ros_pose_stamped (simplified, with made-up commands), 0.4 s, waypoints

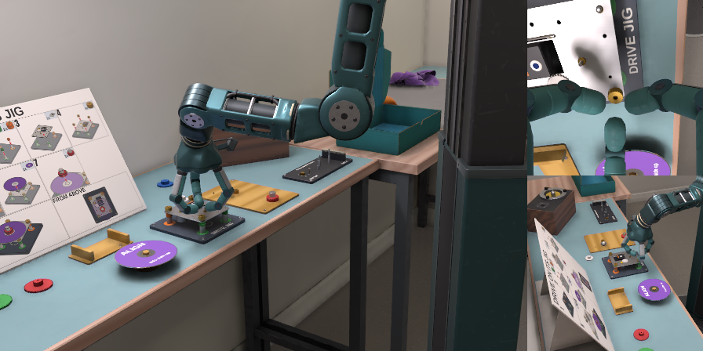R 398 -110 55, 0 0 -100, -32 95 0, 19, tips 0 -18 135, 15 9 135, -15 9 136. Base. Camera 173 1089 543, 7 -94 -32, -100 -7 -3
pose: {position: {x: 0.3975, y: -0.1101, z: 0.0552}, orientation: {x: -0.162, y: 0.987, z: -0.001, w: 0.001}}
gripper: {position: 0.0188}
thumb: {thumb_x: 0.0000, thumb_y: -0.0177, thumb_z: 0.1355}
index: {index_x: 0.0154, index_y: 0.0089, index_z: 0.1355}
middle: {middle_x: -0.0152, middle_y: 0.0088, middle_z: 0.1360}
base: {forward: 0.0000, left: 0.0000, turn_left: 0.000}

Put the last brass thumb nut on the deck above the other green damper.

pose: {position: {x: 0.3971, y: -0.1123, z: 0.0616}, orientation: {x: -0.161, y: 0.987, z: -0.001, w: 0.000}}
gripper: {position: 0.0221}
thumb: {thumb_x: 0.0000, thumb_y: -0.0193, thumb_z: 0.1363}
index: {index_x: 0.0160, index_y: 0.0090, index_z: 0.1356}
middle: {middle_x: -0.0169, middle_y: 0.0094, middle_z: 0.1360}
base: {forward: 0.0003, left: 0.0000, turn_left: 0.000}
